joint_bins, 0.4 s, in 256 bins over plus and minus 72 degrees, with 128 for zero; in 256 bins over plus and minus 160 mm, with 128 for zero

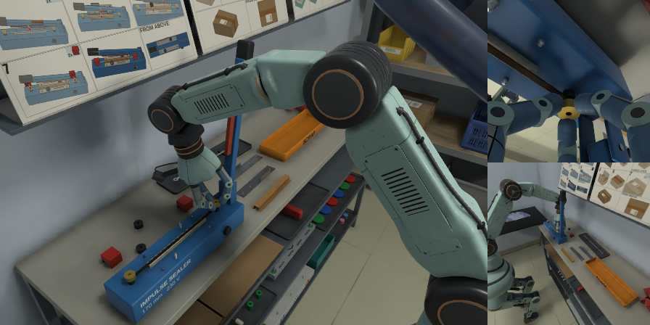R joints -5 24 82 -12 77 85, 478 -3 930, -21 -20 -96, 26 -96 14, 14, tips 0 -14 145, 12 7 145, -16 7 146. Torso joints 165. Base. Camera 51 494 1489, 47 -68 -57, -82 -58 1

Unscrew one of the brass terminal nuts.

123 116 149 113 103 71 0 128 128 128 128 128 128 128 129 128 128 128 128 128
